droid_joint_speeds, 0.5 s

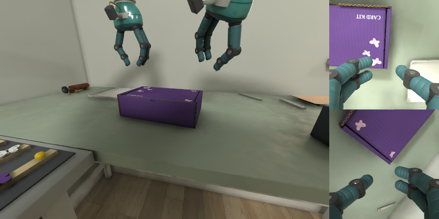R joints 116 45 -69 107 70 -86 46, 546 15 968, 48 14 -87, 63 63 45, 32, tips 0 -25 145, 12 24 146, -12 24 146. L joints 107 70 -63 89 94 -95 -50, 581 255 965, 11 -2 -99, 6 100 -2, 34, tips 0 26 145, 12 -25 147, -12 -25 147. Torso joints 394. Base. Head 17 21. Camera 186 27 960, 90 27 -35, 29 -96 0

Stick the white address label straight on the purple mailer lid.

[0.15, -0.08, -0.09, -0.12, 0.20, -0.23, 0.37, 0.75, 0.000, 0.000, 0.000, 0.000, 0.000, 0.000, 0.000, 0.000, 0.000, 0.01, -0.01, -0.01, -0.07, -0.02, -0.03, -0.01, 0.73, 0.000, 0.000, 0.000, 0.000, 0.000, 0.000, 0.000, 0.000, 0.000, 0.002, 0.000, 0.000, 0.000, 0.00, 0.00]
